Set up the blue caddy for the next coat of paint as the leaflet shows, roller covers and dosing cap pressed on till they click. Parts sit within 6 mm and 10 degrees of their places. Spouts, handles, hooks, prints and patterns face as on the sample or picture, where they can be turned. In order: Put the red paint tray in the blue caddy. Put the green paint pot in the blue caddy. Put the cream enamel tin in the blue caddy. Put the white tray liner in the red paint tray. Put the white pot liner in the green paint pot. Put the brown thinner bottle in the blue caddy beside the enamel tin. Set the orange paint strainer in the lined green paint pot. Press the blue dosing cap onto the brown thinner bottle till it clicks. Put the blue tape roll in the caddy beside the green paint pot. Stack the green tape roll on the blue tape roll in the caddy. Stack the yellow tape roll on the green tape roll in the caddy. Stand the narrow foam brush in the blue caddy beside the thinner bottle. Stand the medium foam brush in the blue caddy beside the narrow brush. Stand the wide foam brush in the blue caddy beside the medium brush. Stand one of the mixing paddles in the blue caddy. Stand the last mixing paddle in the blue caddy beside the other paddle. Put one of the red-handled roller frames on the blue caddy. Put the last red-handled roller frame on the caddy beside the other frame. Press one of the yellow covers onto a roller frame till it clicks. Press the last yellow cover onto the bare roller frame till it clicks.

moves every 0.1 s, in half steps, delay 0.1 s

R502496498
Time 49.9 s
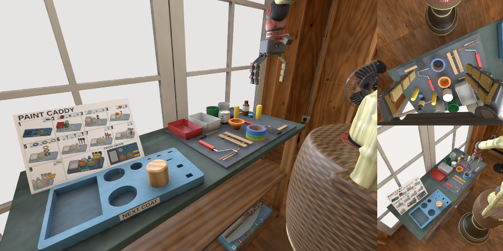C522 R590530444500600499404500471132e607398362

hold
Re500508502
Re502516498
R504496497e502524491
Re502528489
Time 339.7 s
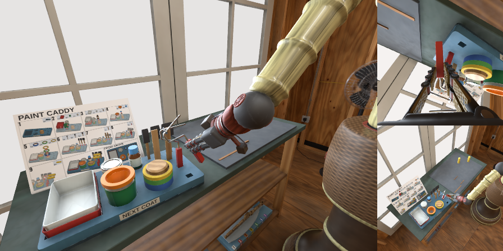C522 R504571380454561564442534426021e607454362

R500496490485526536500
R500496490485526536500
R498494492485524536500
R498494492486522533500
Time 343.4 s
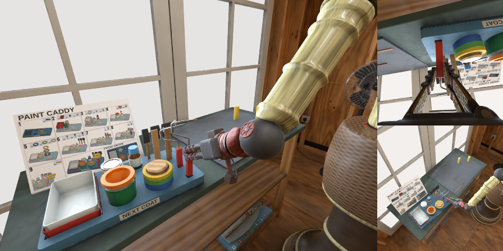C522 R503575373450551569416490447021e605462355

R503498505
R503498504
R501500504
R501500504
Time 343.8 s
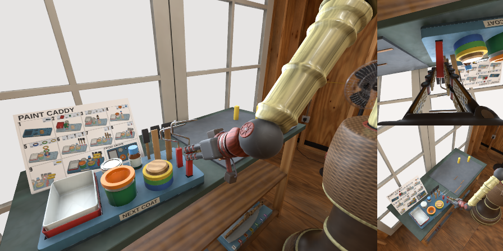C522 R503575374450552569416490447021e604462355

R500500500506500501500
R501498496512500500500
R500500492516500499500
R502500491516502499500
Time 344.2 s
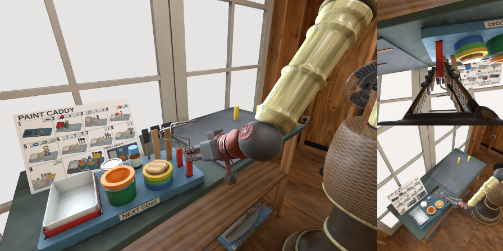C522 R502575374450550571416492447021e604464354

R502500491514502499500
R502502491514500499500
R502502491512498500500
R505504493508500500500
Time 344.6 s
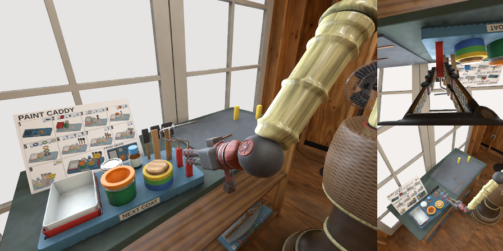C522 R502576371451543576415498447021e602470350

R505506495
R503506495502500500500
R504508497
R504508497
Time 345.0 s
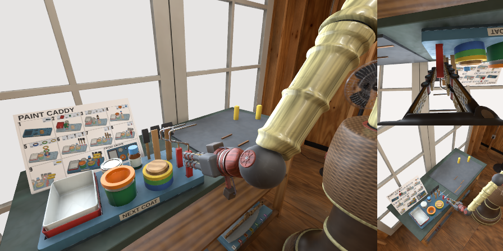C522 R502578370451541577415500447021e601473349

R504508499
R504508499
R504508499
R504508499
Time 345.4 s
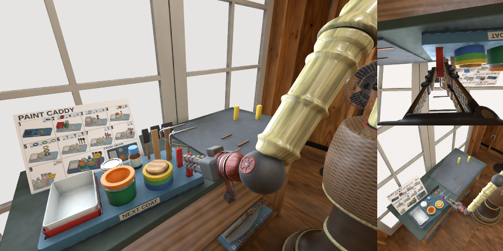C522 R502581370451541577415500447021e600475348

R504506499
R504504499
R504502499
hold
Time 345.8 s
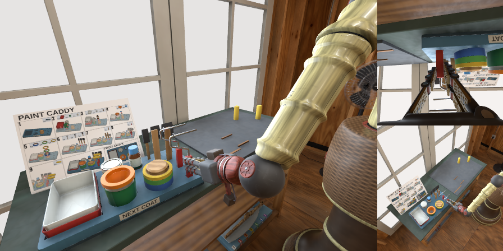C522 R502583370451541577416500446021e600476348

hold
R502500500498500498510
hold
hold
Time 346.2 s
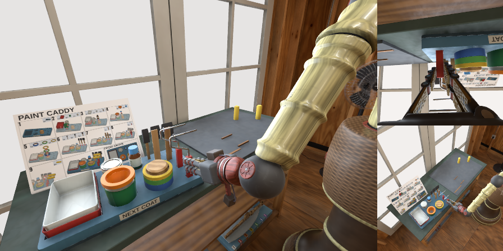C522 R502583370451541577415500447021e600476348

hold
hold
R504496501
hold
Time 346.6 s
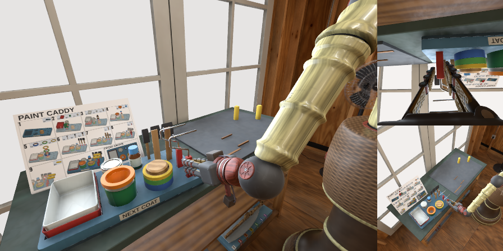C522 R502584370451541577416500446031e600476348

R504494501
hold
hold
hold
hold
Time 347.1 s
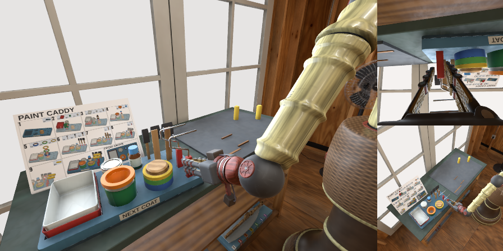C522 R502583370451542577416500446031e600476348

R510488488
R518480476
R526466466495500497500
R528456468491500494517
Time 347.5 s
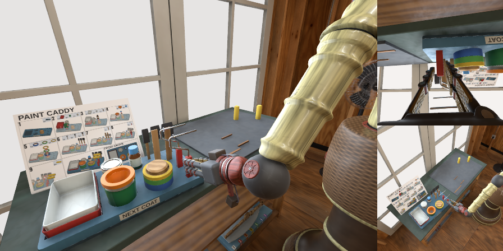C522 R505581366452543577416500446031e602473347

R523442481481498487500
R523438502474498481500
R531440520467498476500
R546452527465498476500
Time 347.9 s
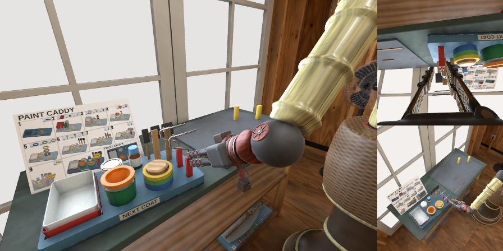C522 R509570365456559568417501445041e609456353

R562466536465496476500
R576476542467496476500
R588486554468498474500
R598492562469498476500
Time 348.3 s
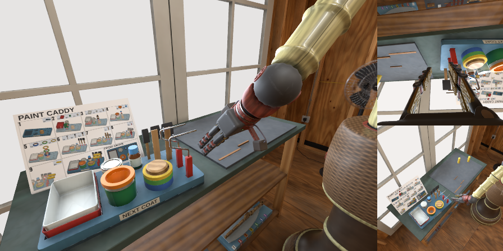C522 R523565373466579550418501442048e620439366

R600496570469498476500
R598498574469498478500
R594498581471500479500
R589500586474500481500
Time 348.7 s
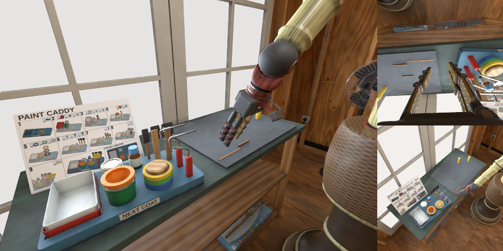C522 R542566387477592532420501441048e632427381

R582498592478498482500
R575498597480498482500
R566498603482500483500
R557496609483500485500
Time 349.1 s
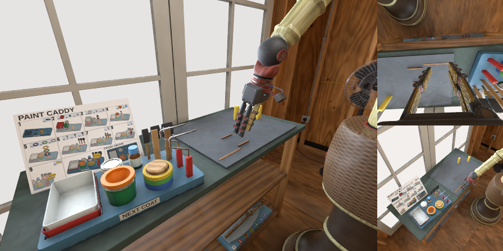C522 R557566406488598517420501439048e639422393

R547498613485500489500
R538498617488498490500
R528498617490498492500
R518496619493498493500
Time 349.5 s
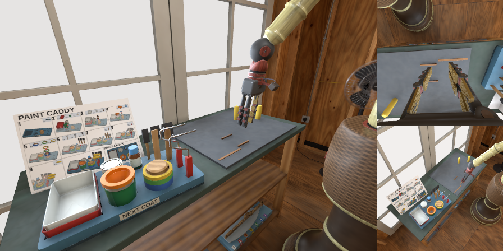C522 R564566426494600508421500439048e641421403

R509496618495500493500
R502496620497500495500
R493496620497500496500
R489496618499500496500
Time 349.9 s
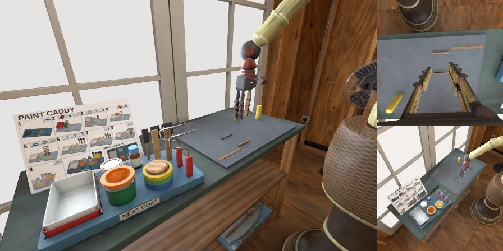C522 R565566452498600502421499439048e637426418

R489498618500500498500
R493500618500500498500
R504500620
R511500618
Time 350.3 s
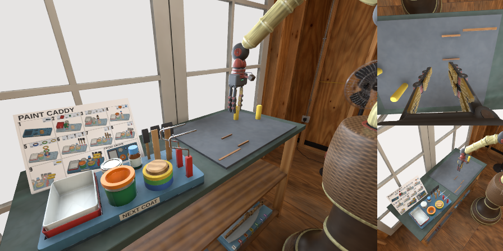C522 R563566473499600500421500439048e634430428

R524502618502500500500
R531504614
R539506615
R545506611
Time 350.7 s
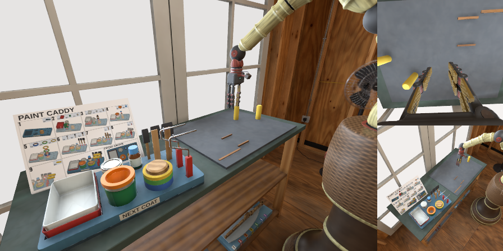C522 R567567497500600500421500439048e633436440

R549506611
R550506606
R546506599
R542506587
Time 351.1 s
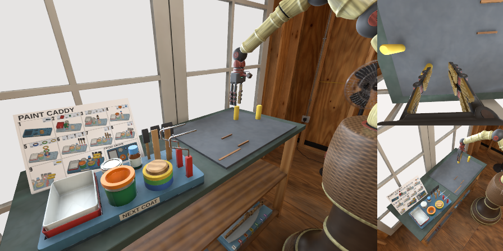C522 R576569519500600500421499439048e636442452

R531504565
R523500542
R513498522
R506496511
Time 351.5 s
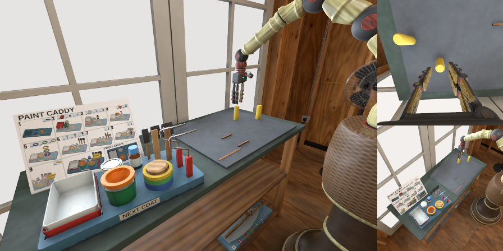C522 R582571531500600500421500439048e639447460

R503498504
R502496502500500500500
hold
hold
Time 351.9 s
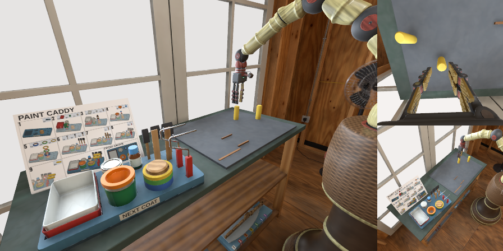C522 R582571532500600500421500439048e639447460

hold
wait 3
R500506498
R495518497
R495534495
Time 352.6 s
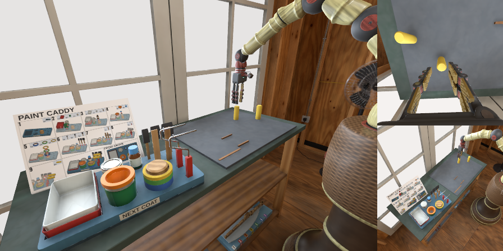C522 R582572532500600500421500439048e638448461

R495544497
R500550498
R502550500
R504548499
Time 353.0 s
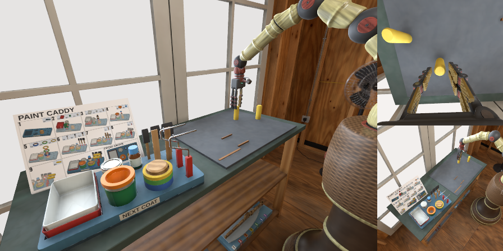C522 R581582532500600500421500439048e635453463

R504544499
R504534499
R504524499
R504510499
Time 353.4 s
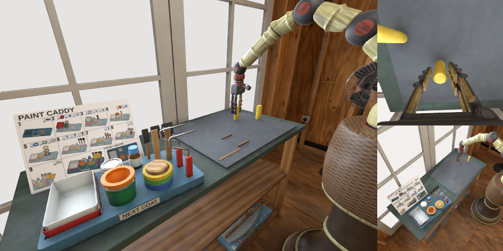C522 R581590532500600500421500439048e634457465

hold
hold
R502496500500500500460
R502496500500500500460
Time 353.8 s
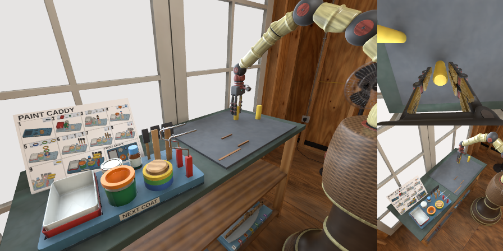C522 R581591532500600500421500439048e634457465

R502496500500500500460
hold
hold
R504496497500500500460
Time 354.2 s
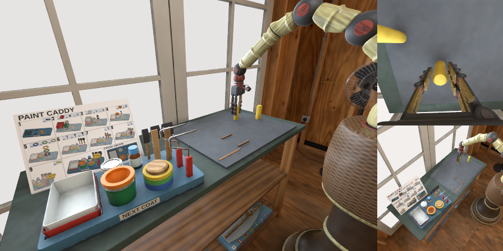C522 R581591532500600500421500439037e634457465

R504496499500500500463
hold
hold
hold
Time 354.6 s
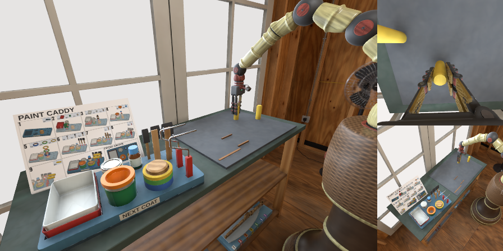C522 R581591532500600500421500439032e634457465

hold
hold
R502482498
R499468494498500502500
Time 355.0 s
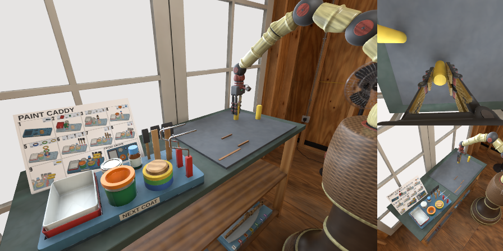C522 R581591532500600500421500439031e634457465

R489460478495500507500
R481466455490500512500
R465470427484500522500
R453472407479500529500
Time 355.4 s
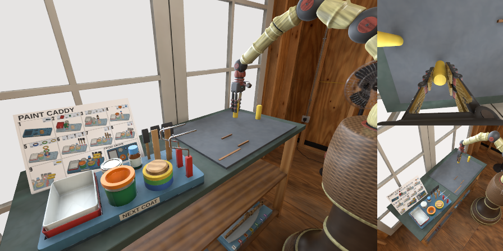C522 R576584523492600494421490439031e636451461

R447472396478502531500
R444472393476502533500
R444472393474502534500
R444472393474500534500
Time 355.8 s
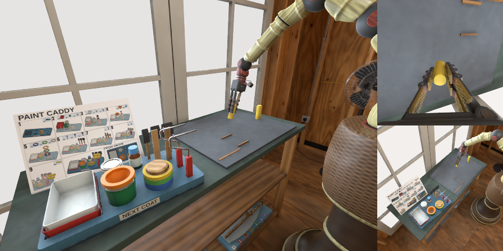C522 R566579505474595482424468443031e637446456

R444472393474500534500
R444472393474502534500
R446472393474502534500
R446472393476502533500
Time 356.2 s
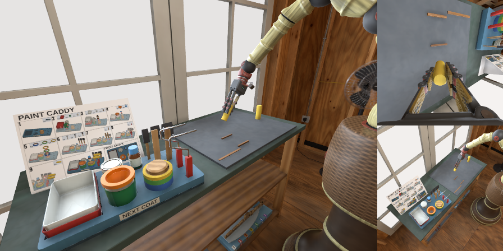C522 R553574482452581467435441452031e638443450

R446470393476502535500
R446470393476502535500
R446470393474500534500
R446472393474500534500
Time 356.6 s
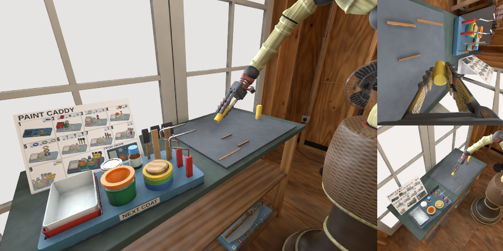C522 R542569461435562456450422463031e635443446

R446472393476502533500
R446470393476502535500
R446468393476502535500
R446470393474502534500
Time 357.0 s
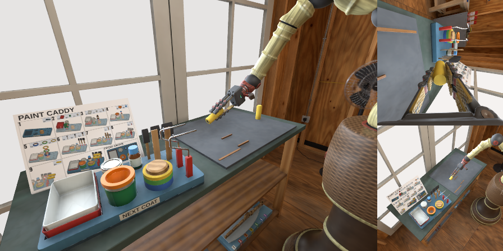C522 R530564440423539450468408477031e629448440

R448470392476502533500
R448472394476500533500
R454472405478500531500
R462476420481500526500
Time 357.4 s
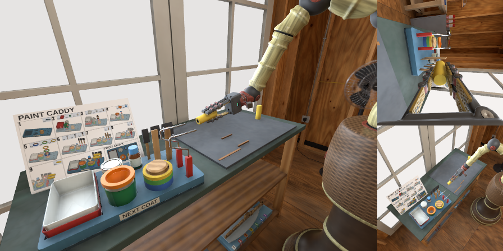C522 R519559419417514446489401492031e619455433

R474482440486502521500
R484484458491502514500
R493490477495500507500
R498494490497500505500
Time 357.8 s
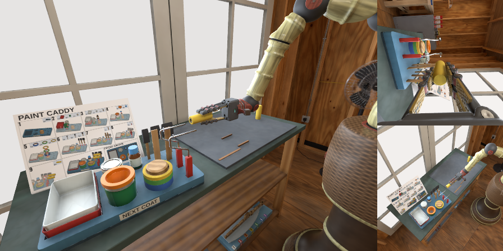C522 R515556410415502447499400499031e614460429

R501496496
hold
hold
hold
hold
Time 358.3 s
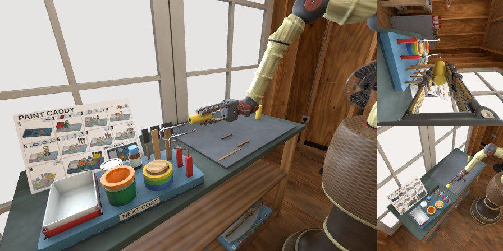C522 R514556410415500447500400500031e613461429

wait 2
R500496490
R498496480
R496496468500502500500
R493496465
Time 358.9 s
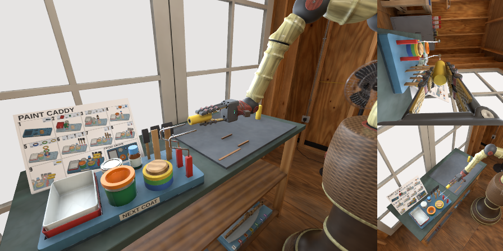C522 R513556407415500447500400500031e613460426

R491496465498502500500
R489498476
R493498487
hold
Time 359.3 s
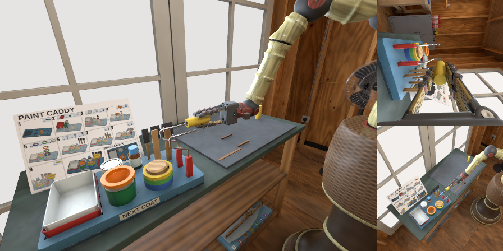C522 R511557401415500448500400501031e611461423

hold
hold
hold
R502496498
R497496495
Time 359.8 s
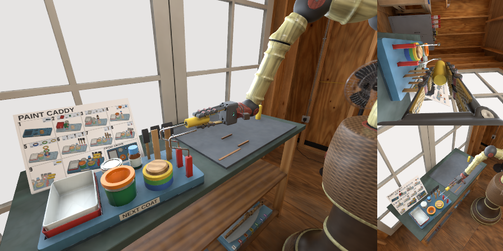C522 R511557401415500448500400501031e611461423

R493496493
R493494493502500500500
R493494493
R495492493502500498500
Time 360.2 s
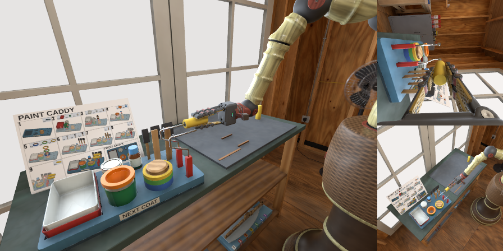C522 R509557400415500448499400500031e610461421

R493494493
R493494493
R493496493
R495496493502502498500
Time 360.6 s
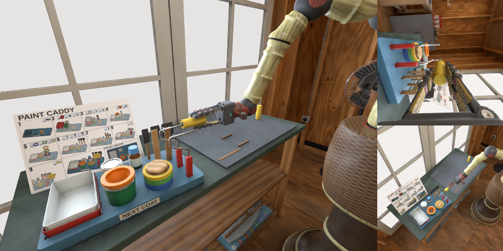C522 R507556399415502448498400500031e610460420

R493494493
R495494493
R497496495
hold
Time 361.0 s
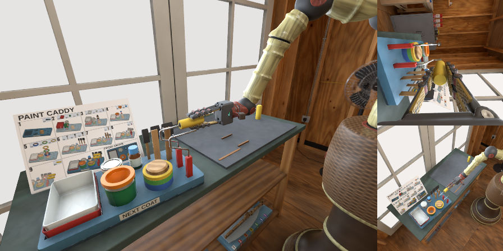C522 R505556398414503448497400499031e610460419

hold
hold
R495494495
R485494489502500498500
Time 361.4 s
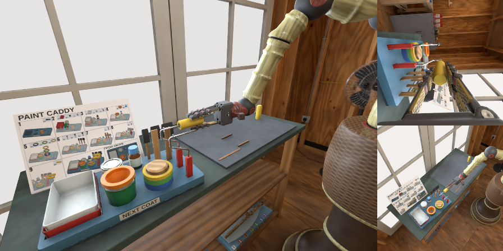C522 R504556397414503448497400499031e609460419

R476494482
R474496481502500498500
R471496479
R469498478
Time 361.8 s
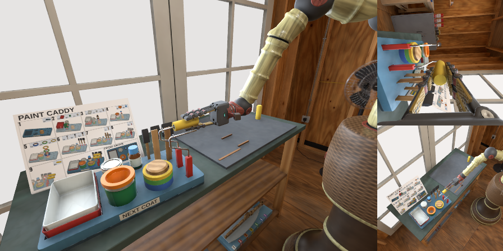C522 R499556394415505448496400498031e608461416

R471498479
R476496482502500500500
R480496484
R483496485
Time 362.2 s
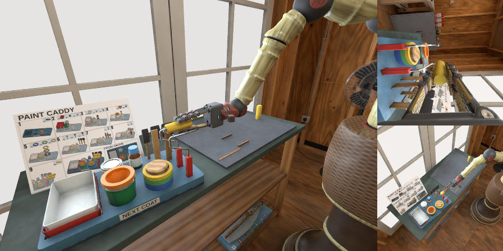C522 R493556390415505448495400497031e605462413

R487496488
R488494492500500498500
R491494494
R490494492502500498500
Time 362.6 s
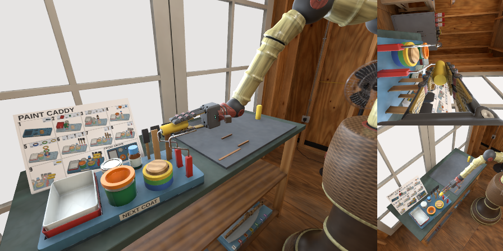C522 R490556388415507448493400497031e605463412

R490496492
R490496490
hold
hold
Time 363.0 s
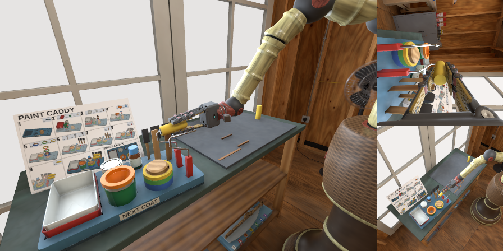C522 R489556388415508448492400496031e604462412

hold
R499496496
R504496499497500505500
R511496504496500509500
R518496507494500509500
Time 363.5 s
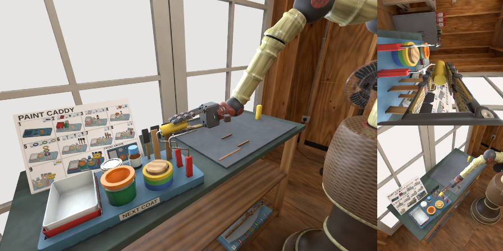C522 R490556389415507448494400497031e604463412

R518496507494500509500
R515496505496500509515
R511496504
hold
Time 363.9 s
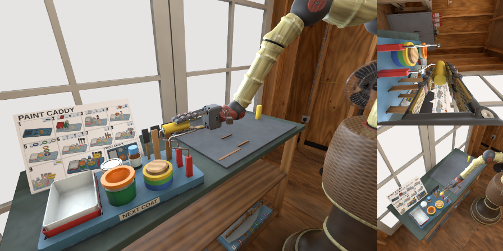C522 R492557390415501448499400500031e604465413

hold
R504496499498500500500
hold
hold
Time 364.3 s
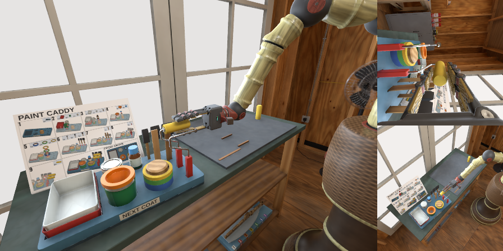C522 R492557390415500448499400501046e604465414

hold
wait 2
R516496507
R530496516
R556496534
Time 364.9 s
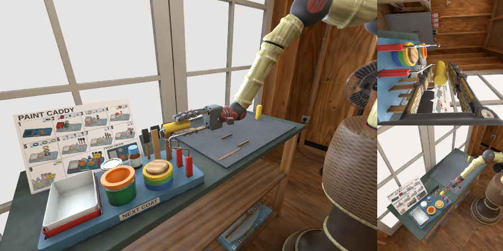C522 R494557391415500448499400501046e604465414

R572494545
R584498561505500495500
R584502571510498488500
R580504582515498481500
